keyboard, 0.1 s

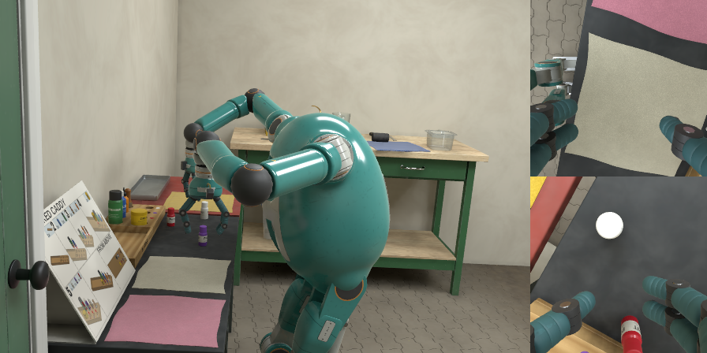R -241 561 2127, 0 100 1, 61 0 -79, 39, tips 0 -29 145, 12 28 147, -12 28 147. L -141 501 1555, -1 100 0, -98 -1 -21, 69, tips 0 44 145, 12 -42 146, -12 -42 146. Base. Camera 1461, 1 22 98, 100 -5 0

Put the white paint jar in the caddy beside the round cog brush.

R> d11 f2 w11
